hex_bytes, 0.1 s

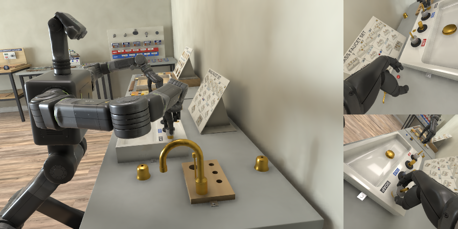R -33 406 964, 0 100 -1, -22 1 98, 28, tips 14 25 124, 24 68 126, 6 69 125, -10 40 59, -21 40 54. L -121 367 1443, 1 100 -1, -80 1 60, 49, tips 15 -15 124, 24 -79 126, 6 -79 125, -10 -40 66, -21 -39 59. Base. Camera 519, -2 33 94, 100 6 0

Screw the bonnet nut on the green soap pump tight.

7FA7FE7FE7E97F09C6DD28097F98168008008008008008008008008007FE8037F28028057FF8008008007C8800800800800800800800800800800800800800800800800800800
